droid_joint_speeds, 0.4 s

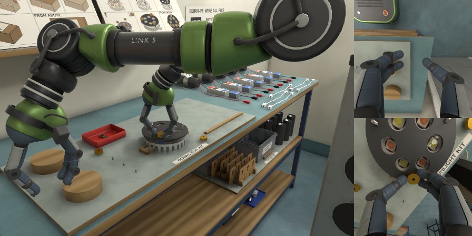R joints -42 -3 83 -9 -42 -167, 392 47 78, -1 -2 -100, -83 -55 2, 19, tips 0 -20 145, 12 16 147, -12 16 147. L joints 28 -19 106 -36 -68 -115, 313 413 135, 0 0 -100, 8 100 0, 36, tips 0 27 146, 12 -26 147, -12 -26 146. Torso joints 834. Base. Camera -129 582 425, 60 -71 -38, -76 -65 0

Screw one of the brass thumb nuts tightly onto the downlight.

[-0.02, 0.00, 0.00, -0.06, 0.00, 0.08, 0.99, 0.000, 0.026, -0.008, 0.000, -0.011, -0.006, 0.000, -0.015, -0.005, 0.00, 0.00, 0.00, 0.00, 0.00, 0.00, 0.71, 0.000, 0.000, 0.000, 0.000, 0.000, 0.000, 0.000, 0.000, 0.000, 0.000, 0.000, 0.000, 0.000]
